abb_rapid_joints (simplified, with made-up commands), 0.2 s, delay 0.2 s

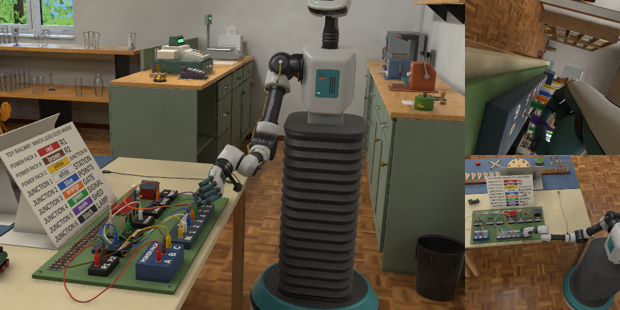R joints 29 7 73 -17 -30 -48, 675 -372 825, 52 -73 -45, 82 58 0, 0, tips 19 35 106, 19 56 108, 7 45 63, -10 43 56, -22 42 51. Torso joints 294. Base. Camera 2226 36 1416, -95 -18 -26, -19 98 2
MoveAbsJ [28.6,7.2,72.8,-17.0,-30.3,-48.0], v10, fine, tool0;
g_MoveTo 0.4;
Set_thumb [19.1,34.9,106.1];
Set_index [18.8,55.7,107.6];
Set_middle [6.6,45.0,62.6];
Set_ring [-10.1,42.8,55.7];
Set_little [-22.1,42.4,50.7];
Set_torso [293.6];
Set_base [0.0,0.0,0.0];

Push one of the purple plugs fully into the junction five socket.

MoveAbsJ [28.3,6.9,72.8,-17.7,-30.1,-47.6], v20, fine, tool0;
g_MoveTo 0.2;
Set_thumb [19.0,41.9,103.1];
Set_index [20.3,47.8,102.4];
Set_middle [6.6,45.0,62.5];
Set_ring [-10.3,43.0,55.5];
Set_little [-21.7,42.5,50.8];
